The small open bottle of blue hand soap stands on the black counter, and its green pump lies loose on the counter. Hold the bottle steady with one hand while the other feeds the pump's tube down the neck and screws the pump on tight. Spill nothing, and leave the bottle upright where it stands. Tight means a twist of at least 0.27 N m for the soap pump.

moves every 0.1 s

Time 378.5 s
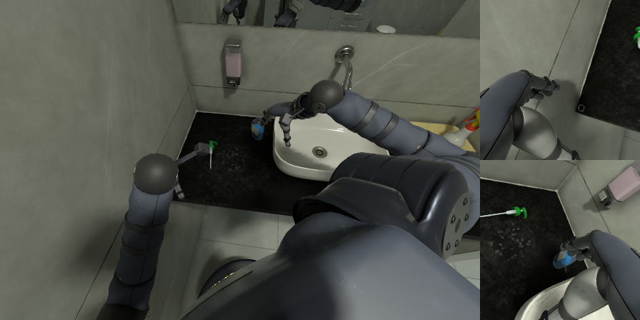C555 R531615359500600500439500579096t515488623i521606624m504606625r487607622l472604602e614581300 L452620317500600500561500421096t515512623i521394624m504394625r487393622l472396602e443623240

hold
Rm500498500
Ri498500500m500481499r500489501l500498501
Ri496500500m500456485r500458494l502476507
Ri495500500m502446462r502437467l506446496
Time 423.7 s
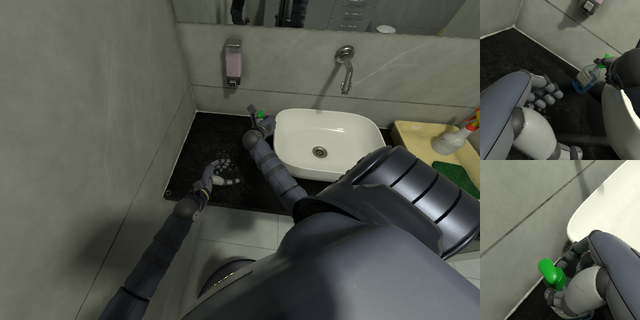C555 R524643407473549583595500531017t516527624i515573625m507545562r490543556l478542551e551629290 L494647341584537540543500410072t515497625i521409625m504410625r487409622l473409609e434626226

R509484475t500487500i500510500m500499504r500499504l500499501e518501484
R510475470i500507500m500498507l501498505e521500482
R509469470i500503500m500498507r500498507l500499504e519500483
R508468473t499496500m499500506l500499502e514500486
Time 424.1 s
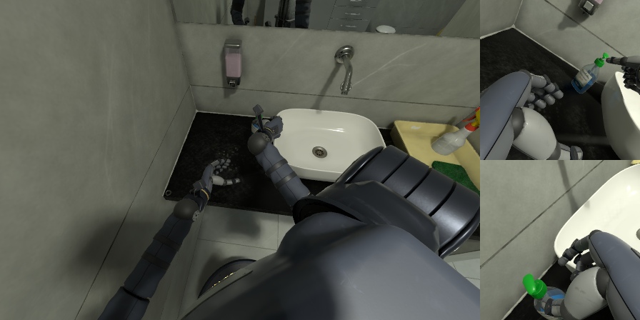C555 R528632395473549583595500531032t515515624i515580625m507543570r490541562l478540555e559630283 L494647342584537540543500410072t515497625i521409625m504410625r487409622l473409609e434626226

R507475480m499501505r500500503l500500502e509500490
R504484488r500500502e504500494
R502493495m500500502r500500502e501499498
Rl500500502
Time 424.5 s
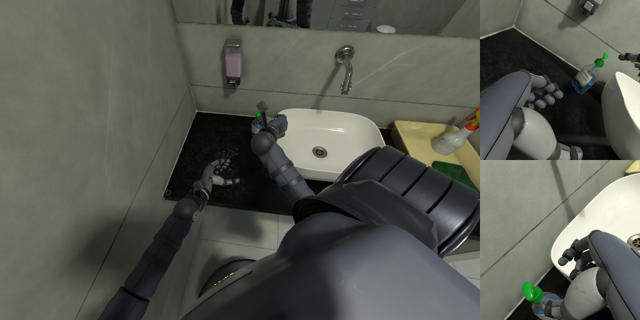C555 R530626390473549583595500531033t515513625i515580625m506544574r490541565l478540557e562630280 L494647342584537540543500410072t515497625i521409625m504410625r487409622l473409609e434626226

hold
hold
R500499500l501500501
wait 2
Rl500499501
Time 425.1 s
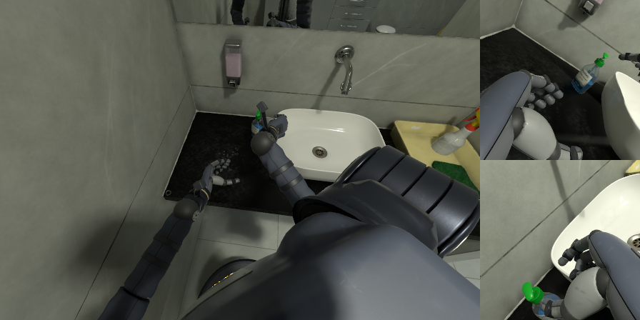C555 R530626390473549583595500531033t515513625i515580625m506543574r490541566l479540559e562630280 L494647342584537540543500410072t515497625i521409625m504410625r487409622l473409609e434626226

hold
R500500500
hold
hold
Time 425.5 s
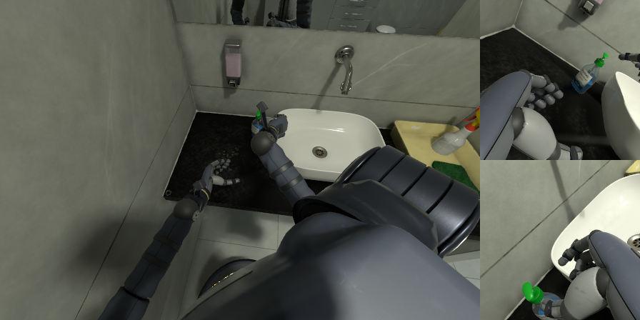C555 R530626390473549583595500531033t515513625i515580625m506543574r490541566l478539560e562630280 L494647342584537540543500410072t515497625i521409625m504410625r487409622l473409609e434626226

hold
hold
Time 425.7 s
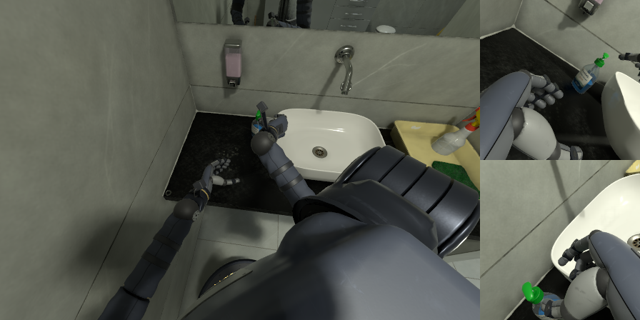C555 R530626390473549583595500531033t515513625i515580625m506543574r490541566l478539560e562630280 L494647342584537540543500410072t515497625i521409625m504410625r487409622l473409609e434626226

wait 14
L500500500
done
